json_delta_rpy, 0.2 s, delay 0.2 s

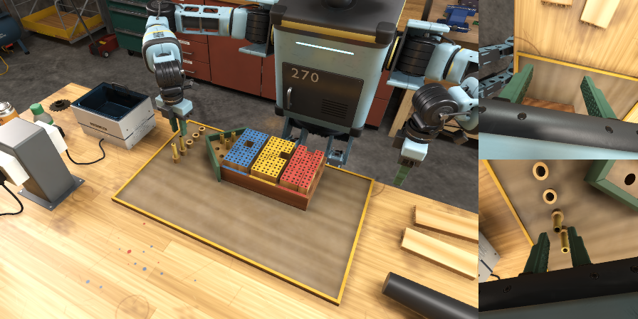R 392 -372 122, -1 1 -100, 11 99 1, 28. L 335 296 185, 0 -1 -100, 100 0 0, 70. Base. Camera 1028 187 800, -63 -33 -71, -45 89 -2

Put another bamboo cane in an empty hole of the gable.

{"right": {"position": {"x": 0.0, "y": -0.1, "z": -1.9}, "rotation": {"roll": 0.0, "pitch": 0.0, "yaw": -0.3}}}
